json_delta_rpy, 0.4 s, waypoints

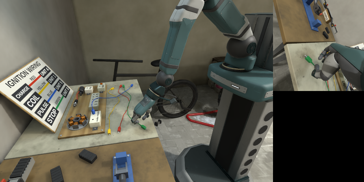R 561 -5 848, 9 -26 -96, 94 34 0, 11, tips 17 28 107, 17 66 108, 6 44 74. Base. Camera 727 556 1327, -24 -85 -47, -96 29 -5

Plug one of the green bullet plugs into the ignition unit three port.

{"arm": {"position": {"x": -5.6, "y": 15.7, "z": -25.6}, "rotation": {"roll": 0.0, "pitch": 0.0, "yaw": 1.8}, "grip": 0.10, "thumb": {"thumb_x": 0.6, "thumb_y": 2.5, "thumb_z": 0.0}, "index": {"index_x": 0.5, "index_y": -2.5, "index_z": 0.0}, "middle": {"middle_x": 0.0, "middle_y": 0.2, "middle_z": 0.0}}, "base": {"forward": -0.1, "left": 0.0, "turn_left": 0.0}}
